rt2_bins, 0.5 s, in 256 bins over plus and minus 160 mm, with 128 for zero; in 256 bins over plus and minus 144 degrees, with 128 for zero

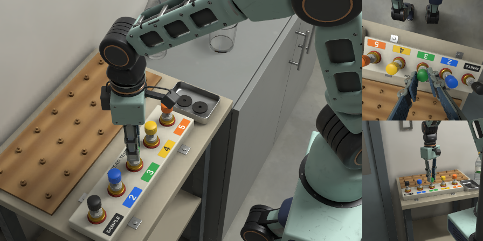R 438 87 96, 1 0 -100, -37 93 0, 25. Camera 115 690 961, 22 -62 -76, -94 -35 1

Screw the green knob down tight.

0 128 128 128 128 128 128 185
